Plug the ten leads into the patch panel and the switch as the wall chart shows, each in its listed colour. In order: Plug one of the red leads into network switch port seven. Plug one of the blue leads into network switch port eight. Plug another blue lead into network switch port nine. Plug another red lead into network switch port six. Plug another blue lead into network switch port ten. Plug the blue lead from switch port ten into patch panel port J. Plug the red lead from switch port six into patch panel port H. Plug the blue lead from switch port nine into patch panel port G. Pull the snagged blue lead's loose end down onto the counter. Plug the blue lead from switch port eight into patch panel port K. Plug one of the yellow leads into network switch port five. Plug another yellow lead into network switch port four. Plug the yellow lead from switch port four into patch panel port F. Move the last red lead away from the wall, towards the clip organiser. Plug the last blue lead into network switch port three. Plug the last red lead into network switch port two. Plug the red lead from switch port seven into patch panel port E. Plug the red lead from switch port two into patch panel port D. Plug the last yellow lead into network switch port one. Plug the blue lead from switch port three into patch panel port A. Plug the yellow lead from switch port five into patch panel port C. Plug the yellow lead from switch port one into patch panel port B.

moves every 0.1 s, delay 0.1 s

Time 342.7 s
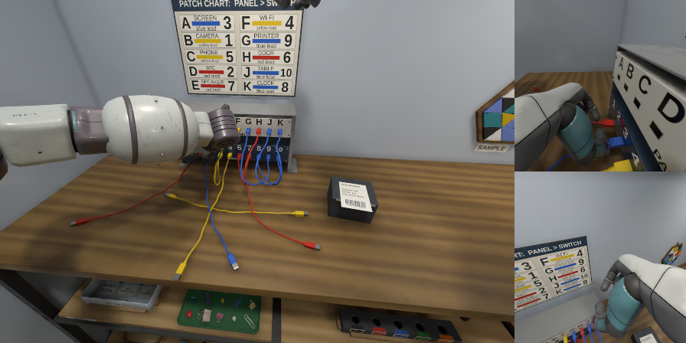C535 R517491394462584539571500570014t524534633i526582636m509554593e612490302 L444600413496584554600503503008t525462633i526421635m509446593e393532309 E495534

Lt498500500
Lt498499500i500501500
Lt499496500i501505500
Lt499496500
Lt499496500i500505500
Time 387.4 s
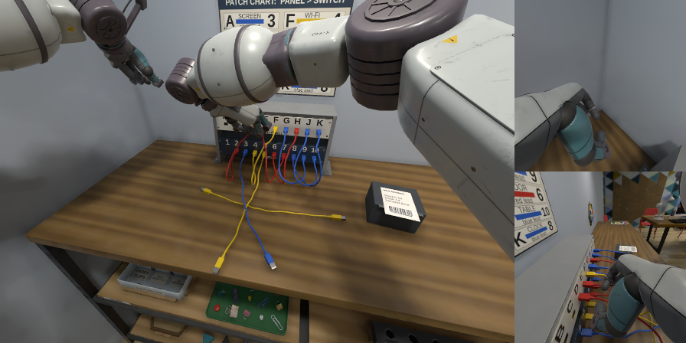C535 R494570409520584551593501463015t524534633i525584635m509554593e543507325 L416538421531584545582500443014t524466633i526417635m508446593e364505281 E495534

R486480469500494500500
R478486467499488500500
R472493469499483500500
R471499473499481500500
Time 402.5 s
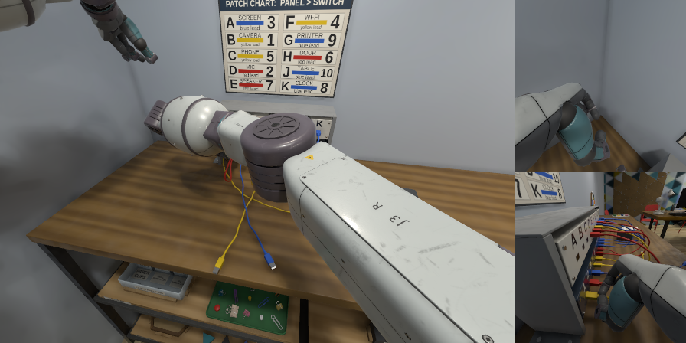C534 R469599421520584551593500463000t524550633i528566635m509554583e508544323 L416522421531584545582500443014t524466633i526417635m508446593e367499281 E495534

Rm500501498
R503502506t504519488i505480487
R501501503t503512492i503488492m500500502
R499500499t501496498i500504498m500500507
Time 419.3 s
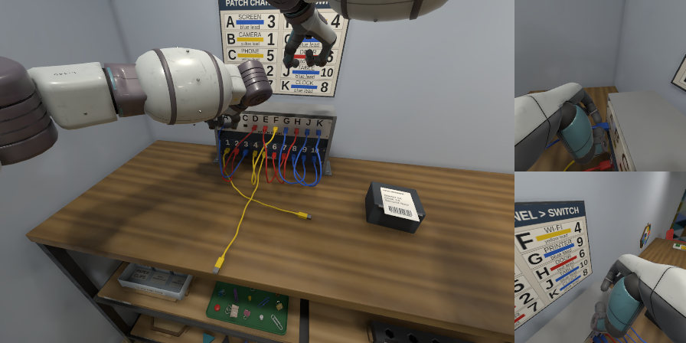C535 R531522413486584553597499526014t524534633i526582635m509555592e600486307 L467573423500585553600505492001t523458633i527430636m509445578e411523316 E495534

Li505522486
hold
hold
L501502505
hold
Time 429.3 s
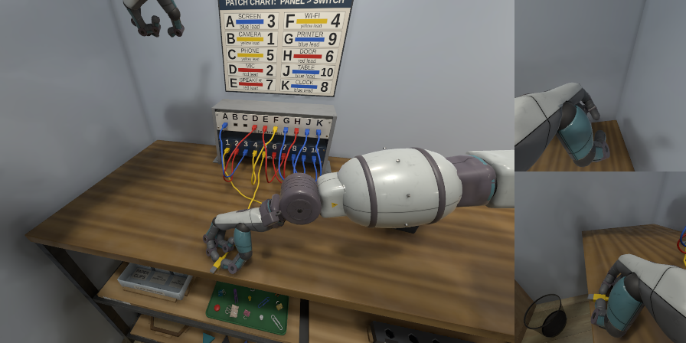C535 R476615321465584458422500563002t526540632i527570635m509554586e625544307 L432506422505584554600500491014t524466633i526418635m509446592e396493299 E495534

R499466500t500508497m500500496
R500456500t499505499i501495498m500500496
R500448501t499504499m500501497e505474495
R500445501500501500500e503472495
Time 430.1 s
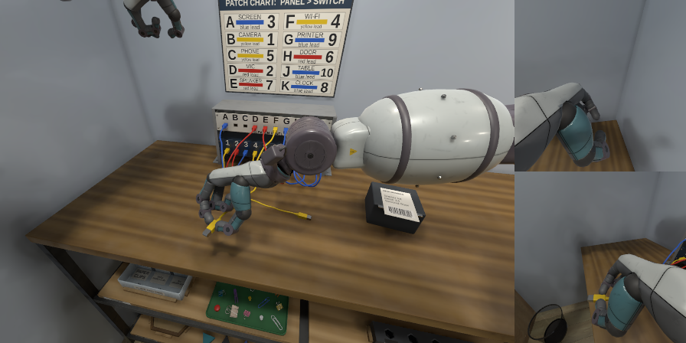C535 R476582323463584460426499568003t525540633i527570635m509555579e628526303 L432506423505584555600500491014t524466633i526418635m509446592e396493299 E495534

R503491517500519499500t501508497i501493497e502483495
R502495518500519500500t501509496i502492496e499486497
R502496518501520500500i502491495
R503495517501520500500t501510496i502490495
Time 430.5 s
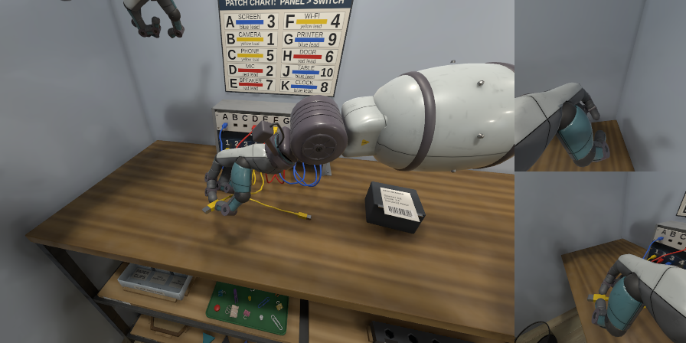C535 R477576331453584472449500586002t525541633i528571636m509555579e629518301 L432506423505584554600500491014t524466633i526418635m509446592e396493299 E495534

R503496516501520499500
R503496517500520499500t500510496
R502496517500520499500
R502497517501520499500e488494508
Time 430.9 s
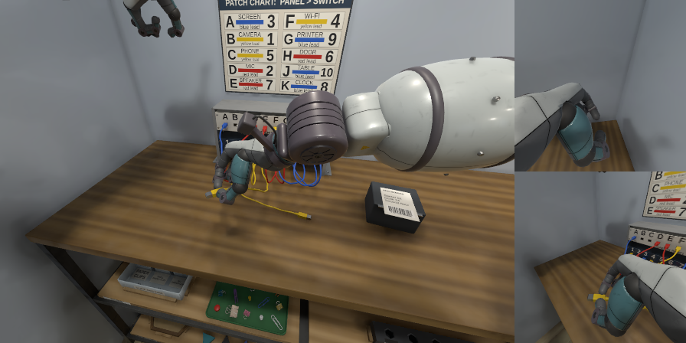C535 R478574338448584484471500596002t526541633i528570636m509555579e628519302 L432506423505584554600500491014t524466633i526418635m509446592e396493299 E495534

R501497517501520499500
R501496517501520499500
R501496517500520499500
R501496517500520499500
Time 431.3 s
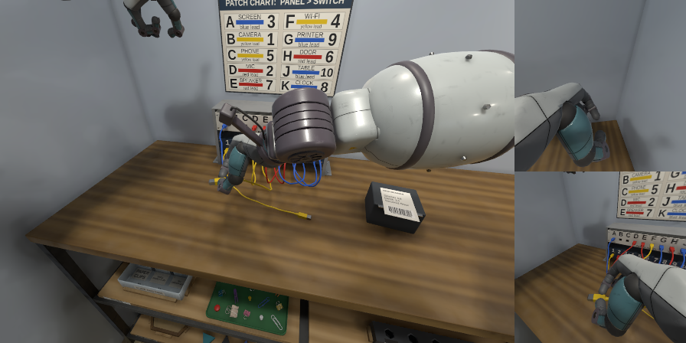C535 R479573345446584499499500600002t525541633i528570636m509555579e623517305 L432506423505584554600500491014t524466633i526418635m509446592e396493299 E495534

R501496517501520499500e477491513
R501496516501520499500e475490513
R501496516500520499500e473490513
R501497517500520499500e472490513
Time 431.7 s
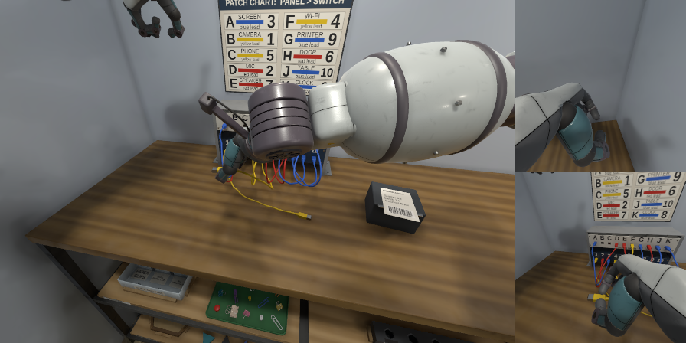C535 R479571353447584514527500596002t525541633i528570636m509555579e615514310 L432506423505584554600500491014t524466633i526418635m509446592e396493299 E495534

R500497517500520498500e471488513
R500497517500520498500
R500497517500520498500
R500496518500520499500
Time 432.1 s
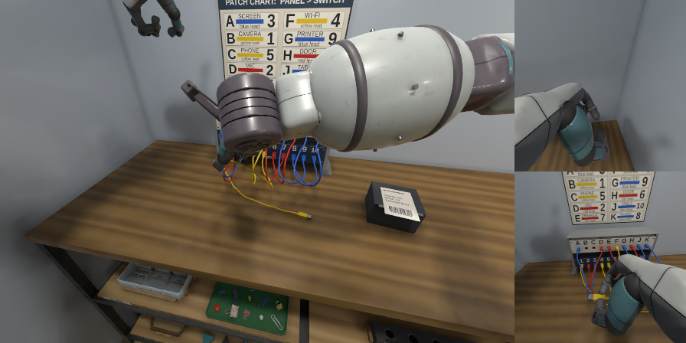C535 R480568360454584528552501585002t525541633i528570636m509555579e604510315 L432506422505584554600500491014t524466633i526418635m509446592e396493299 E495534

R500497518500520499500
R500497518500520499500
R500497518499520499500
R500497517499520499500
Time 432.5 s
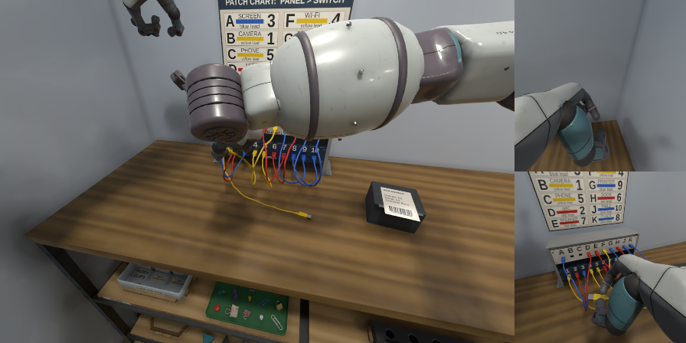C535 R481567368463584540574501568002t525541633i528570636m509555579e593508319 L432506422505584554600500491014t524466633i526418635m509446592e396493299 E495534

R499497517500520499500e467494508
R499497518500520498500e465486505
R500496518500520499500e463478501
R500496518500520499500e463476499
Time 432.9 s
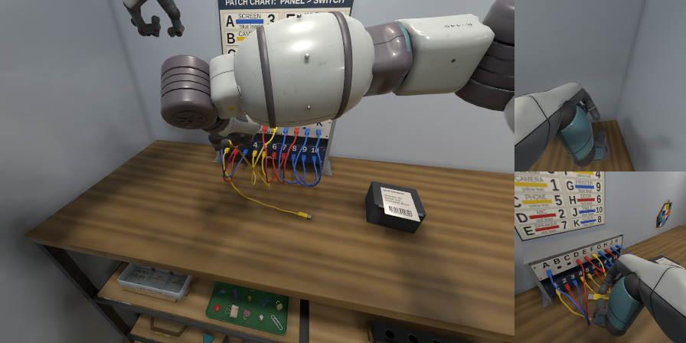C535 R481565376475584548590501545002t525541633i528570636m509555579e580506322 L432506422505584554600500491014t524466633i526418635m509446592e396493299 E495534

R500495518500520499500e463478498
R500495519499520499500e462479497
R500495519499520500500e462483497
R500495519500520500500
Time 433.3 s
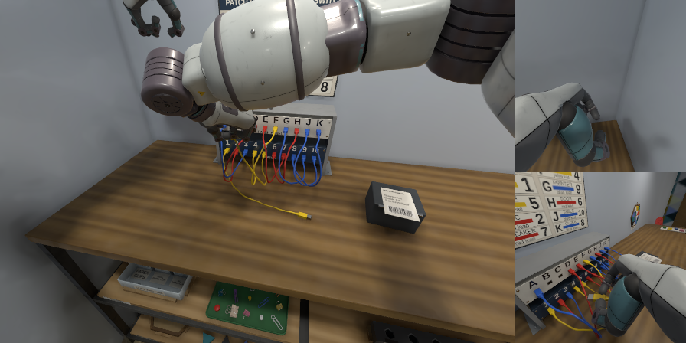C535 R482563385492585552599501514002t525541633i528570636m509555579e562495321 L432506423505584554600500491014t524466633i526418635m509446592e396493299 E495534

R500495519500520499500
R500496519500519499500
R499496520500519500500e465503501
R500499520500519500500e463499498
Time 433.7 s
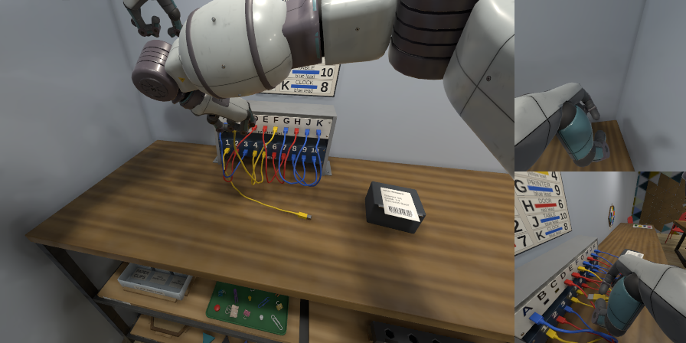C535 R483562391505585552599500490002t525541633i528570636m509555579e552497322 L432506422505584554600500491014t524466633i526418635m509446592e396493299 E495534

R501507521501518500500e465508501
R502519523501515500500e472521505
R504526529500508500500
R507524535t501510495
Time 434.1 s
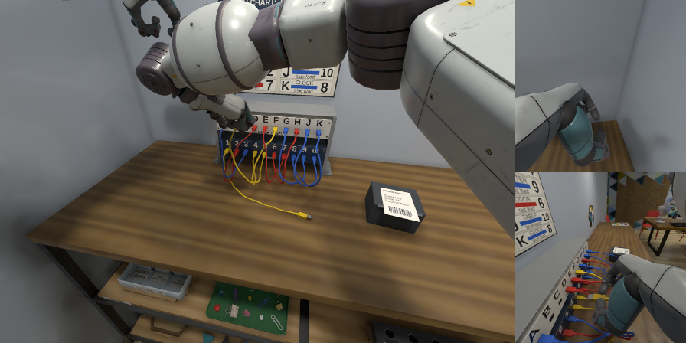C535 R484565400518585549594501465002t525541633i528570636m509555579e539501323 L432506423505584554600500491014t524466633i526418635m509446592e396493299 E495534

R507517531501500500500
R505510523
R503503512t500510496i502489495
R501501505
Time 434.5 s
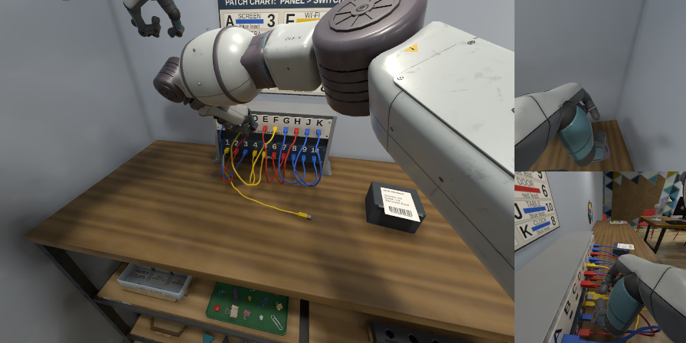C535 R486572413519585548593500462002t526541633i528570636m509555579e533510325 L432506423505584554600500491014t524466633i526418635m509446592e396493299 E495534

hold
Rt499508497i500492496
Rt499505498i500494497
hold
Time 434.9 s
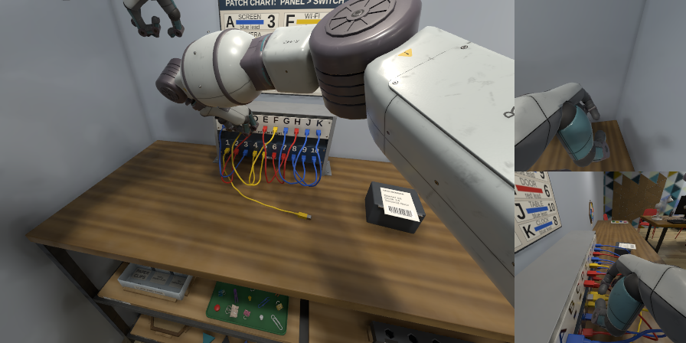C535 R486573413519585549593501463002t525541633i528570636m509555579e533510325 L432506423505584554600500491014t524466633i526418635m509446592e396493299 E495534

R500500500
Rt500506498
hold
R501499505500500499500
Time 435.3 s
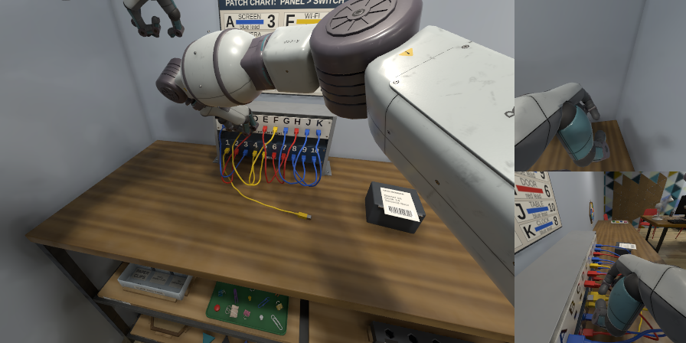C535 R486572413519585549593501463002t525540634i528570636m509555579e533509325 L432506423505584554600500491014t524466633i526418635m509446592e396493299 E495534

R502498509499500499500e494508502
R502498508
hold
hold
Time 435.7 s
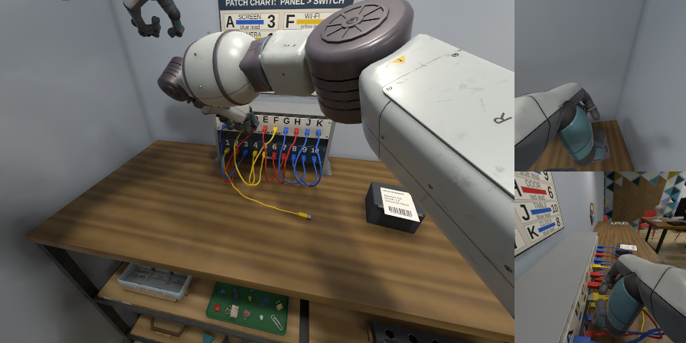C535 R487572416520586548593500463002t525540634i528570636m509555579e532511325 L432506423505584554600500491014t524466633i526418635m509446592e396493299 E495534

hold
hold
hold
hold
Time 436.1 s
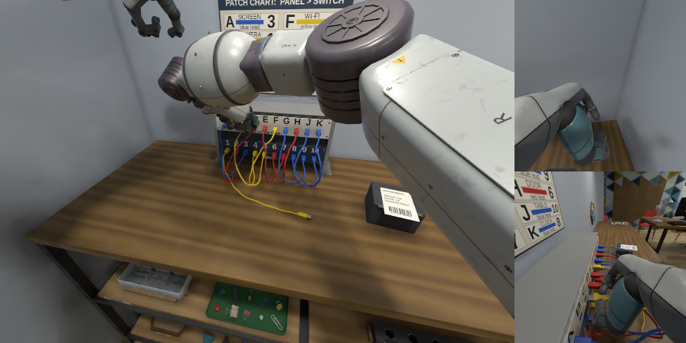C535 R487572416520585548593500463002t525540634i528570636m509555579e532511325 L432506423505584554600500491014t524466633i526418635m509446592e396493299 E495534

hold
R500500502500501499500t500507497i501493497
R500500504501502499500t500510496i501490495m500500501e495510502
R500501506t501512495i502489494e497513503
R501501507t501513494i503488493e498510502
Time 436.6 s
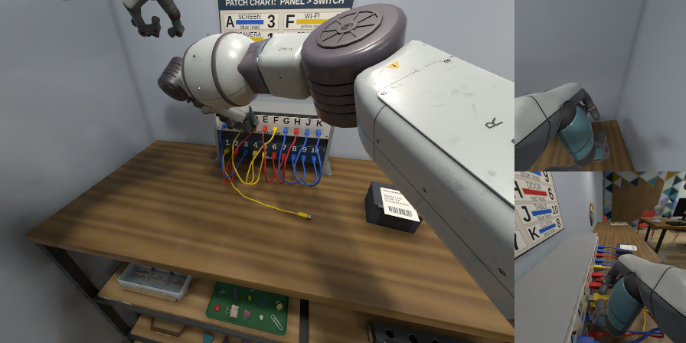C535 R487572417521585548592499461002t525540634i527570636m509555579e530515326 L432506423505584554600500491014t524466633i526418635m509446592e396493299 E495534

R501500506t501512495m500500499e497505501
R501501502i502489494
Rt501513494i501487493
Rt501516493i501485492
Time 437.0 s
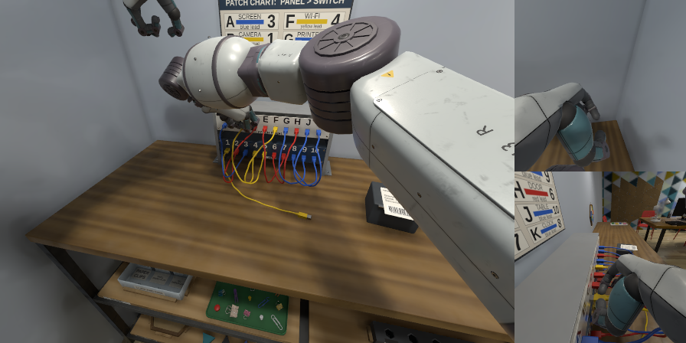C535 R487571418521585549592499461001t524541633i529570636m509555579e530516326 L432506422505584555600500491014t524466633i526418635m509446592e396493299 E495534

Rt502518491i501483490
Rt502520490i501481489
Rt503521489i500480487
Rt504522488i502479486
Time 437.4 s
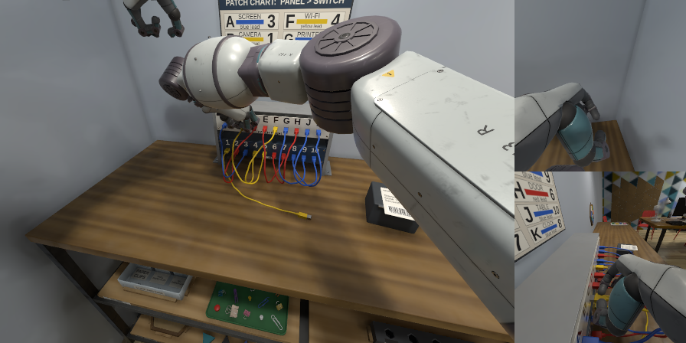C535 R487571418521585549592499461001t523541634i529570636m509555578e530515326 L432506423505584554600500491014t524466633i526418635m509446592e396493299 E495534

hold
R501502503
R501503506501500500500e499508502
R502504508e499511503
R502504509e498511503
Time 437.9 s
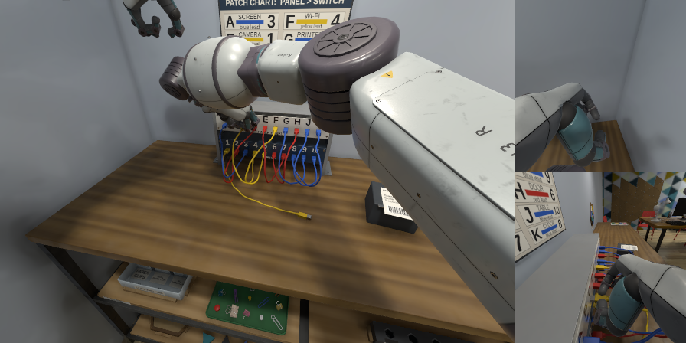C535 R487571419522584549592499461001t522542634i528570636m509555578e530516327 L432506423505584554600500491014t524466633i526418635m509446592e396493299 E495534

R503504511500500500500e497510501
R502505510e496510502
R502505510e498508501 Le500500501
hold
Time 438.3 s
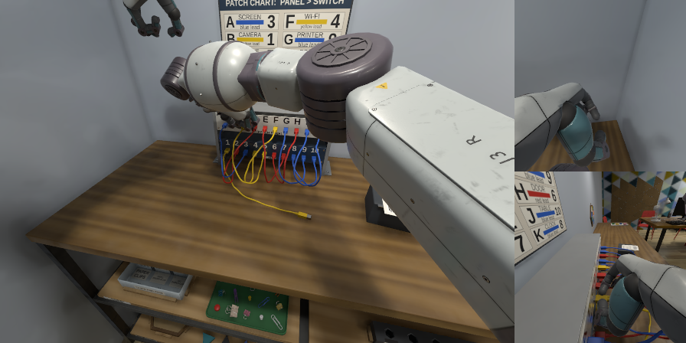C534 R488571421522584549592499461000t520542633i528570637m509555578e529520327 L432505422505584555600500491014t524466633i526418635m509446592e396493300 E495534

R502505507
hold
hold
hold
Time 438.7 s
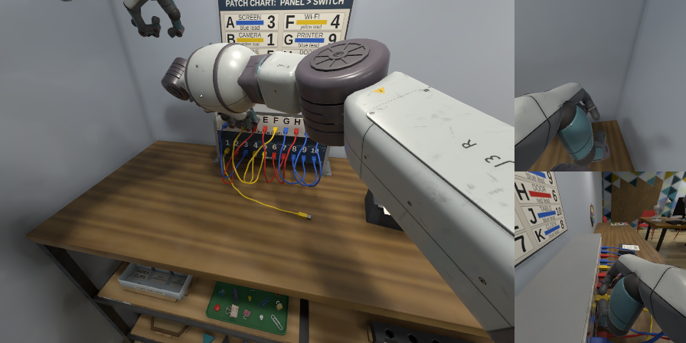C534 R488571422522584550592499461000t520542633i528570637m509555578e529521327 L432506423505584555600500491014t524466633i526418635m509446592e396493300 E495534

R500503502t504513494i502486492
R499501500t500502499i500497499e504503501
Rt500499500i500501500
R499501499
R498502495t500499500i500502500
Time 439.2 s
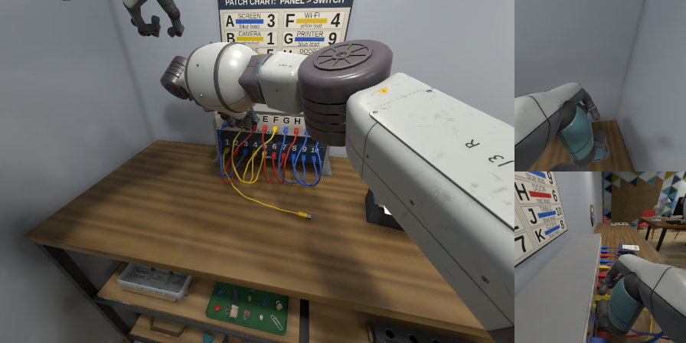C535 R488571421522584550592499461002t520541633i528571637m509555578e529521327 L432506422505584554600500491014t524466633i526418635m509446592e396493299 E495534

R498503491500499501500t500499500
R497503488t500495500i499504500
R498503488500499501500t502493500i499509499m500499506e510493501
R498502488500499501500t503496500i498509499m500498509
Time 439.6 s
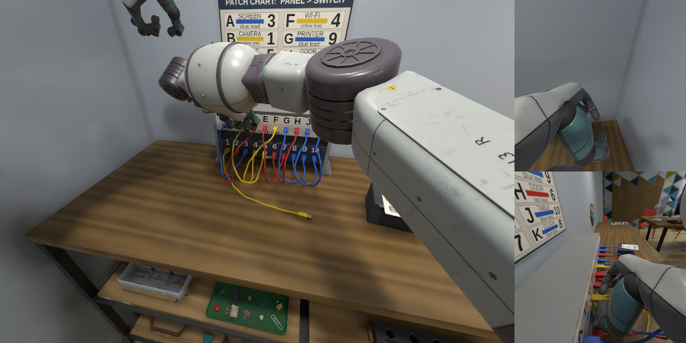C535 R487571418521584550592500462004t520539633i528573636m509555578e532520328 L432506422505584554600500491014t524466633i526418635m509446592e396493299 E495534

R498501489t503500500m500498509
R498501492t502503500i499503499m500500508
Rt501503500i499500499
Ri500499500m500501504
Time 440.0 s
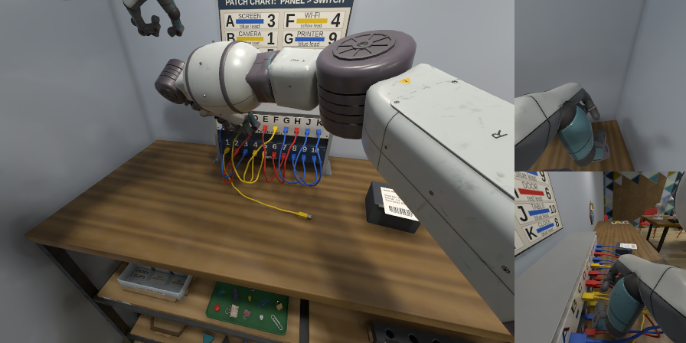C535 R486572414520584551593500463011t523536633i526581635m509553589e535518328 L432506422505584554600500491014t524466633i526418635m509446592e396493299 E495534

Ri500498500
Ri500497501
hold
Rt501497500i500501500
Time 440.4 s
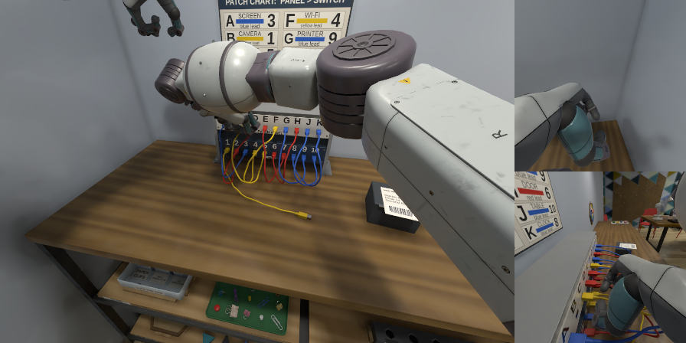C535 R486572414520584550593500463008t524538633i526580635m509554593e535518328 L432506422505584554600500491014t524466633i526418635m509446592e396493299 E495534

Rt501496500i500503500e499497499
R499501499t500496500i499504500
R499500498e499491498 Le500499500
Ri500503500e498490497
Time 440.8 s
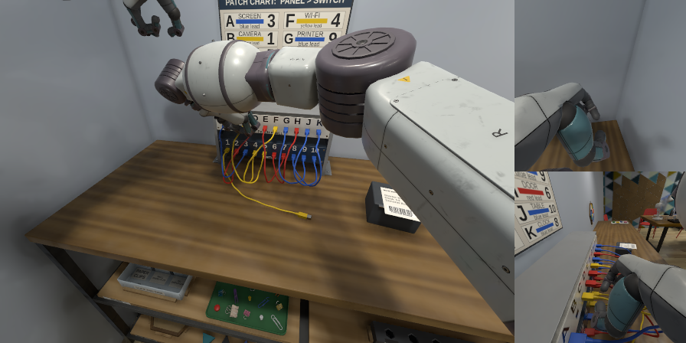C535 R486572414520584550593500463012t524535633i526581635m509554593e535518327 L432506422505584554600500491014t524466633i526418635m509446592e396493299 E495534

R499495495i500502500e500486496
R498491489e500480495
R499481482500499500500e505466491
R502473475500498500500i500499500e513460489
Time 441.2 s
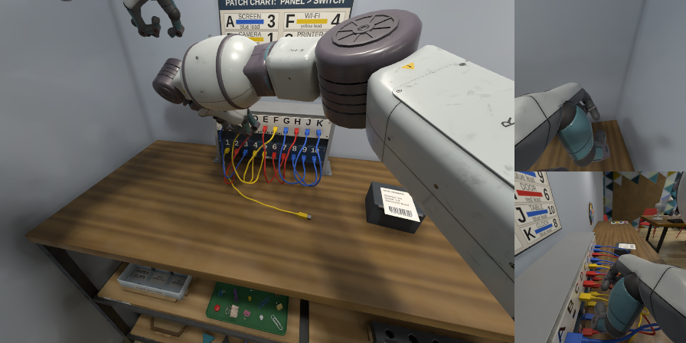C535 R485571412520584551593500463014t524534633i526584635m509554593e535512326 L432506423505584554600500491014t524466633i526418635m509446592e396493299 E495534

R515465475499494500500e531457489
R532464480499491500500
R546465488499488500500
R552468493499487501500
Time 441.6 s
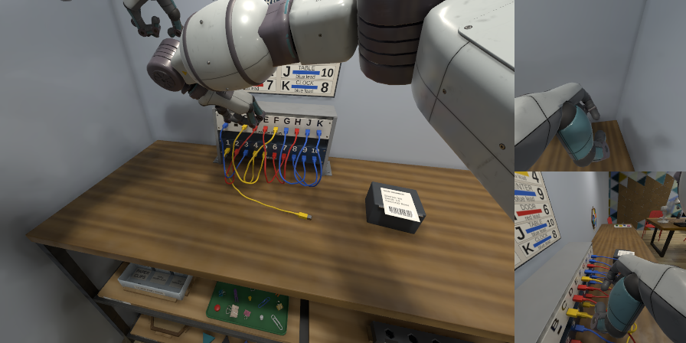C535 R491559403516583553595500470014t524534633i526583635m509554593e547496322 L432506423505584554600500491014t524466633i526418635m509446592e396493299 E495534

R553469496499486500500
R552469496499486500500
R551469496499486500500 L504503495500502500500
R551469496500486500500e567491475 L510509489500505500500
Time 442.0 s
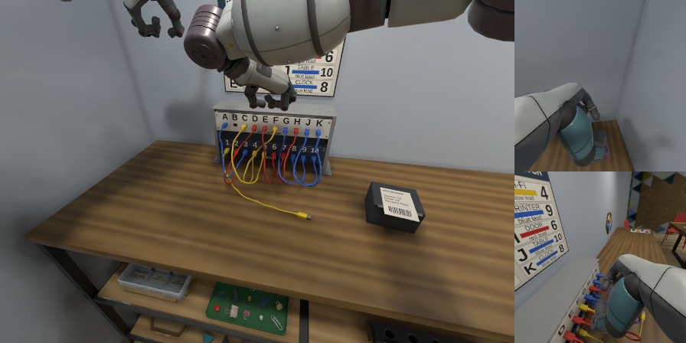C535 R511546400506584554599500490014t524534633i526583635m509554593e574485315 L432506423505584554600500491014t524466633i526418635m509446592e396493299 E495534

R551469496500486500500e564494473 L519516482500508500500
R551469496500486500500e563500472 L525522476500511500500
R549470497500487500500e561510474 L531526471500514500500
R546473497500488500500e557518477 L533529467499516500500
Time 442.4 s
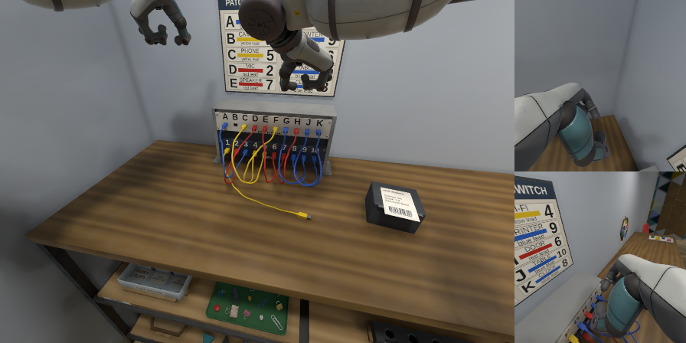C535 R534531398493584554599500512014t524534633i526583635m509554593e606483301 L441513415511584554598501479014t524466633i526418635m509446592e387497296 E495534

R538479498500490500500e546521483 L535530467499516499500
R528484498500492500500e533517487 L536530467499517499500
R515492499 L535532467499517499500
R505496500 L534532467499517499500e485511493
